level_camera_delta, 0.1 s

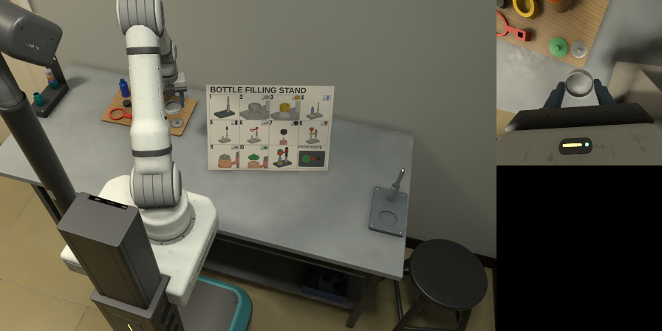R -255 1084 1128, -1 100 1, 98 0 18, 57. Base. Camera 1246, 1 78 62, 100 -1 0

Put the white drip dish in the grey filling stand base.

R498489445499502500494 B500500500
